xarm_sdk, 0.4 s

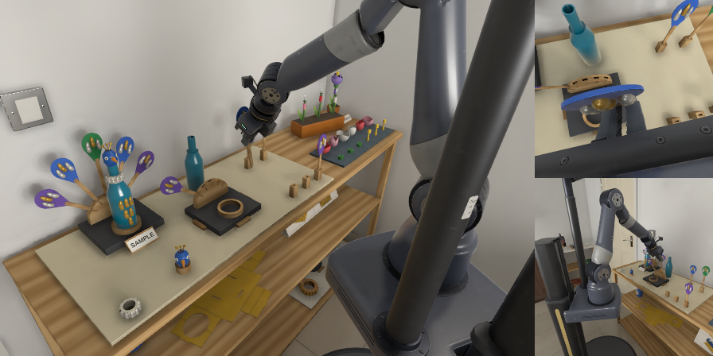R 499 247 233, 55 13 -82, 49 -85 20, 9. Base. Camera -302 481 625, 80 -29 -52, -33 -94 2
arm.set_servo_cartesian([499.0, 246.7, 233.0, 166.4, -32.2, 37.4])
arm.set_gripper_position(69)
base.move(0.0, 0.0, 0.0)

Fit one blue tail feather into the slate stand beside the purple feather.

arm.set_servo_cartesian([495.8, 347.8, 237.1, 158.4, -30.7, 41.5])
arm.set_gripper_position(0)
base.move(0.0, -0.2, 0.0)
